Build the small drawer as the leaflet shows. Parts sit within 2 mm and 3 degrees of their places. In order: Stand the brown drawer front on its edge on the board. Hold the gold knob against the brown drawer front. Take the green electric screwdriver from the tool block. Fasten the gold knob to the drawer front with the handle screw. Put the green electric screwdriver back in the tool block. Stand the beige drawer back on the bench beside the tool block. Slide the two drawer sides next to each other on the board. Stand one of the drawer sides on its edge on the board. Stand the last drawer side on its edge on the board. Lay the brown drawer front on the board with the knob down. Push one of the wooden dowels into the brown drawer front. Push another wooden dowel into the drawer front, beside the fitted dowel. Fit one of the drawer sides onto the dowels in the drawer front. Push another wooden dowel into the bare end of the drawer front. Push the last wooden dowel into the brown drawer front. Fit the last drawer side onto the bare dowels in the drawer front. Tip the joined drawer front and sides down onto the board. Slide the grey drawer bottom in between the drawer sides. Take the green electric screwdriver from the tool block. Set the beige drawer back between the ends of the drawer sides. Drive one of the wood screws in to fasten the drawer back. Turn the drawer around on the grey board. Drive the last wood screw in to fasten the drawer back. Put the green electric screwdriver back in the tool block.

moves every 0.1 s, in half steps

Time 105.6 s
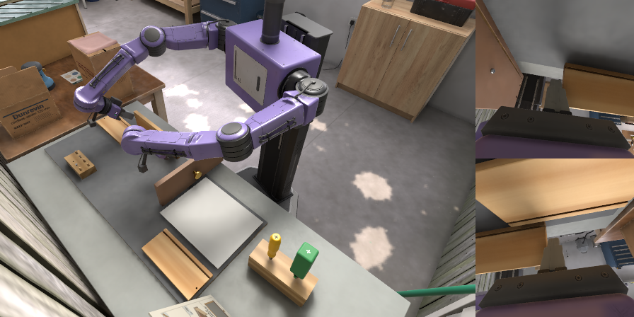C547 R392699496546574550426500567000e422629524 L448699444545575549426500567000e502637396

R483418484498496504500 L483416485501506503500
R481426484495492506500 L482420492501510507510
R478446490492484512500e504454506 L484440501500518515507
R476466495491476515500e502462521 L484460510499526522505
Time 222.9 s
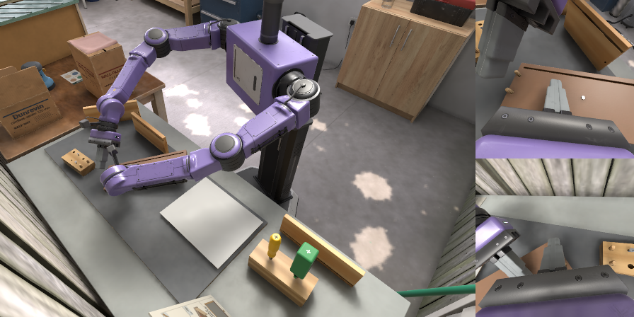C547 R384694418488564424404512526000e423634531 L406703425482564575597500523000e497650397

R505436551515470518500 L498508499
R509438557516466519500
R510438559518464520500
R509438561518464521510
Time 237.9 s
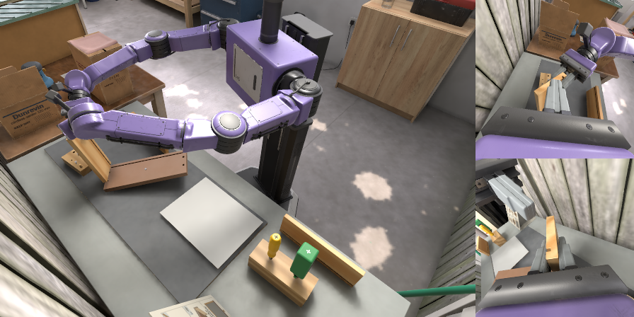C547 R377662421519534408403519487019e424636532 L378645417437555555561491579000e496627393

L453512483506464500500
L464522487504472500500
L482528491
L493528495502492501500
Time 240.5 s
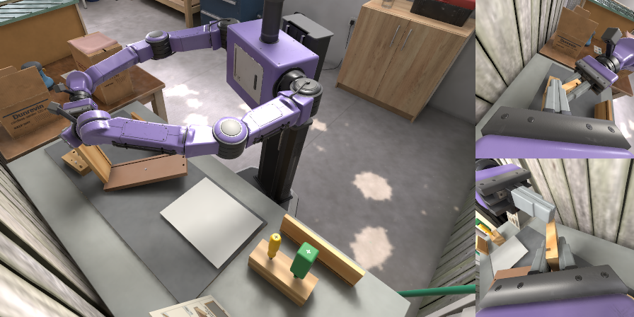C547 R377664421519533408403519487019e424637532 L374651415427551546547489587000e497631392

R501536498 L499538497
R501538496 L500540496
R501538498 L500544496
R501540496 L500544496
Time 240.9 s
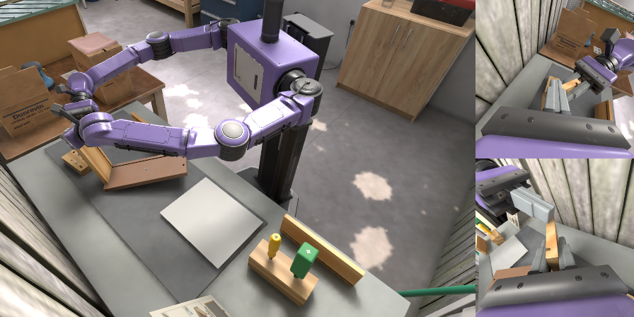C547 R378665421519533408403518487019e424638532 L375652415427550546547490587000e498633391

R501540498 L497546497
L497546497
hold
hold
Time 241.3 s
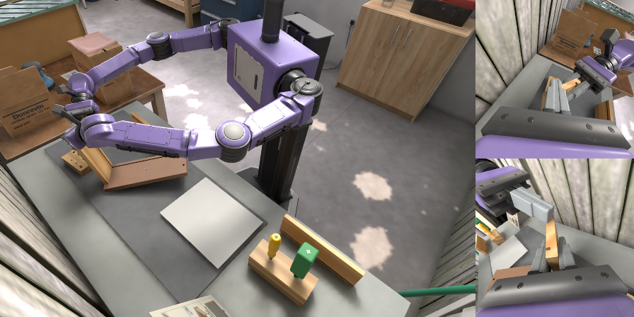C547 R378665421519533408403518487019e424638532 L375652415426549546547490587000e498633390

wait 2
L495546496
R500538496
L493550495
R500540496 L493552495
L493554497
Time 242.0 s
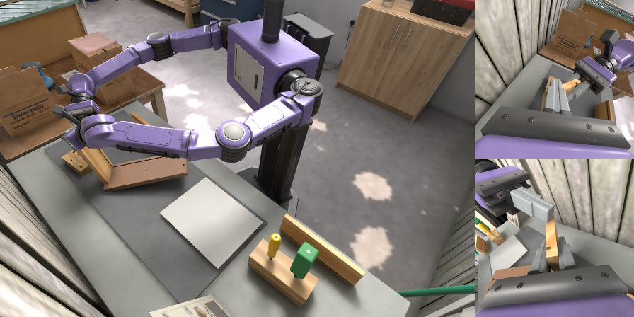C547 R378665421519533407403518487019e424638531 L375653415426549546547490587000e498634391

R498540495 L493556497
R498542495 L493556495
L493558495
hold
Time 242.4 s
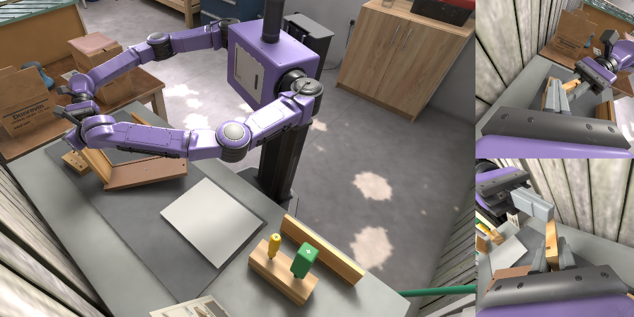C547 R378666421519533407403518487019e424639531 L375653415426548546548490587000e498634391

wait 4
R498540493
L493558495
hold
R498542493 L495560496
hold
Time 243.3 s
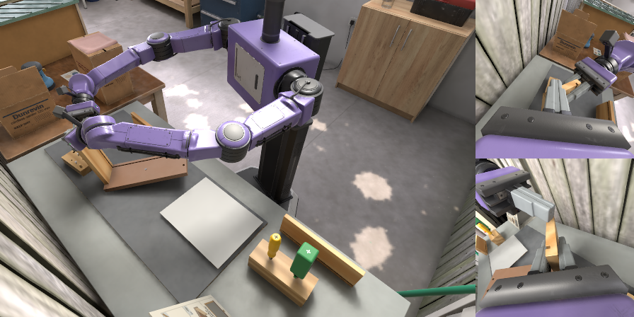C547 R378666421519533407403518487019e424639531 L375653415425548546547490587000e498634391

L495562496
R498542493
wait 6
R498542493 L494564498
hold
hold
hold
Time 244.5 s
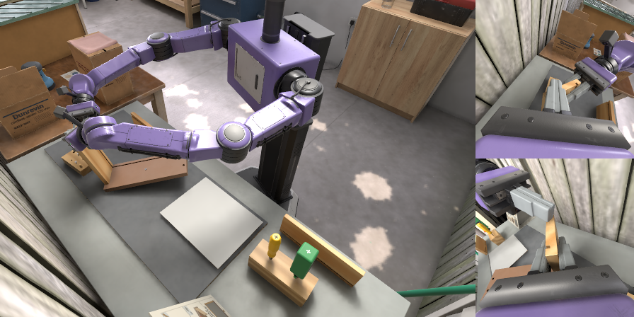C547 R378666421519533408403518487019e424639531 L375653415425547546547490588000e498635391

R498544493 L494566498
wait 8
R498540495 L494560498497502486500
R498534495 L494552498496502488500
R498526495501500496500 L494538498497502490500
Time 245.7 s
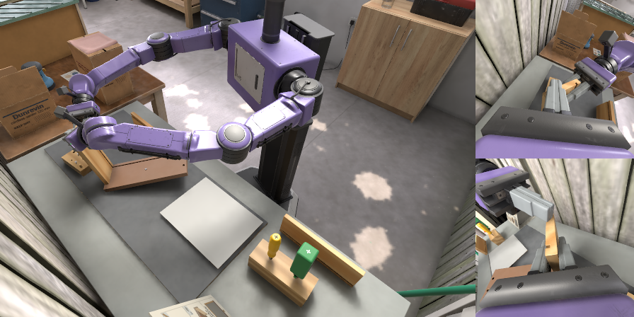C547 R378666421519533408403519487019e424639531 L375653415425547546547490587000e499635390

R499516497501500498511 L496524499498500493500
R499508497 L496514499500500496500
R496494499498500499526 L498504499499500497500
R498488499 L502500501
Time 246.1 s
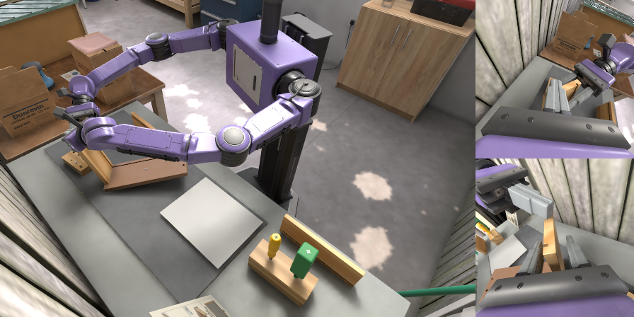C547 R378667421519533408403519487055e424639533 L375653415425547546547490588000e500635389

R500492500 L502496501
R500498500 L498488499
L496480499500500500500
L494470500
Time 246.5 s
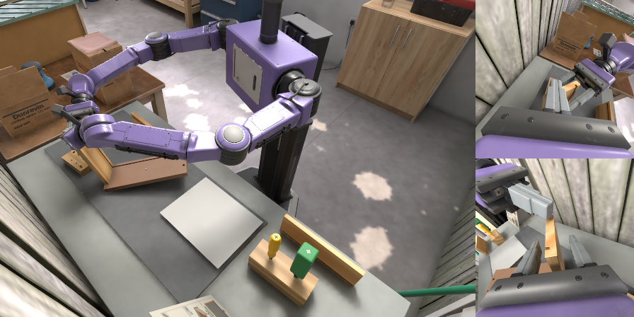C547 R378666421519533408403519487055e424638533 L375651415425548546547490588000e499633389

R500502504 L494464500
R499498515 L494468500
R495492530 L496478499
R488484549 L497488501
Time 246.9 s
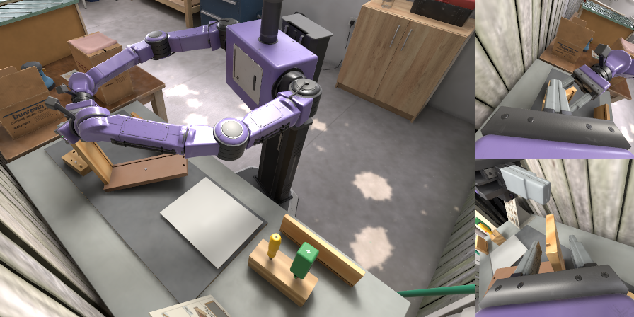C547 R377665423519533407403519487055e423638536 L373645415425548546547490588000e498630391

R487478563
R486476572
R487476570
R489482558
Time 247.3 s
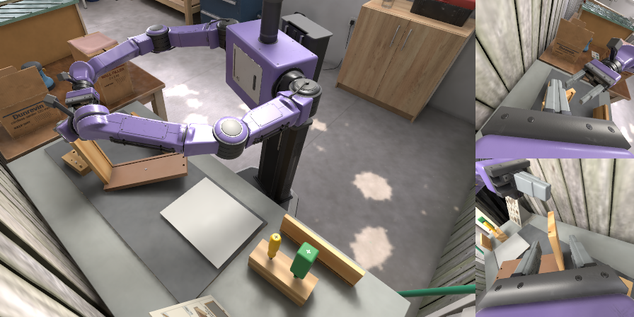C547 R375661436519533407403519487055e422636547 L373644415425548546547490588000e498630391

R494488540
R497494520
hold
hold
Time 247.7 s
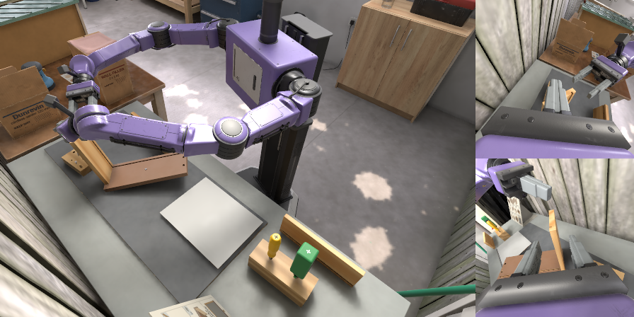C547 R374659441519533407403519487055e423635551 L373644415425548546547490588000e498630391

hold
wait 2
R502500501 L502500501
hold
L502500501
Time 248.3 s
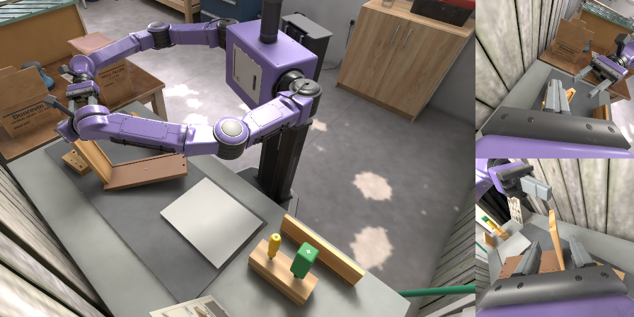C547 R374659441519533408403519487055e423635551 L373644415425548546547490588000e498630391

hold
hold
R496488499502506501500 L509500503498506499500
R493472495506512502492 L519500505497514501500
R486450493509522503500 L538500508496524500500
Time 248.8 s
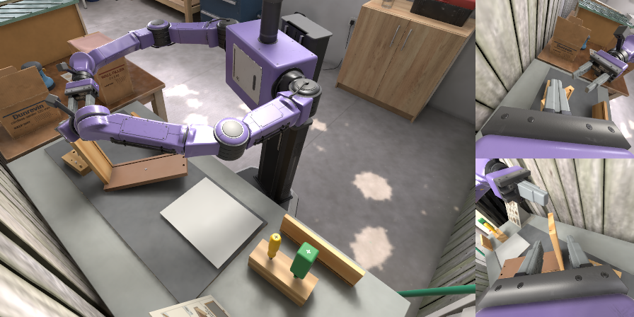C547 R373656440515535407402519492047e423634552 L375644416427548549552491585000e498630390

R483440489513530505488 L552500509494532500500
R477444487514536507500 L562500510492538499500
R475460486517538506488 L567502514492542499500
R473480488519540507500e506428496 L570502513492544499500
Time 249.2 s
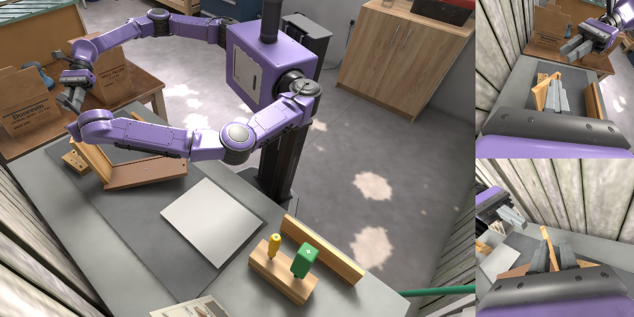C547 R369647438493544410402514515024e423624555 L387645418441551562570495571000e502630387

R473494488519540507500e509424486 L570502513492544499500
R473502488519540507500e514418475 L570502511492544499500
R474504488517540506500 L572502512492544499500
R474502490517540506500 L572502512492546499500
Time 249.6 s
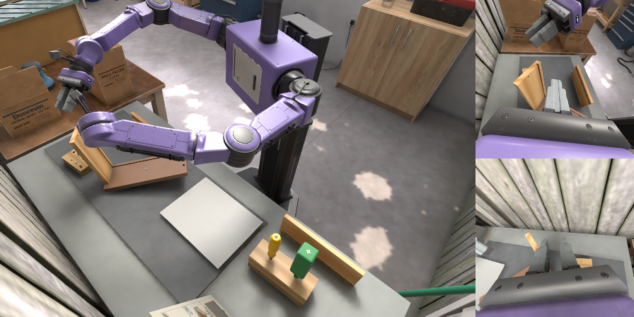C547 R364647436472552419408508537024e425609551 L398645419457554572585498553000e504629384

R477502494515538506500 L572502512492546499500
R481500495513530505500 L571506509492544499500
R485500499509522503500 L567514508492542499500
R492500499 L563536508492540499500
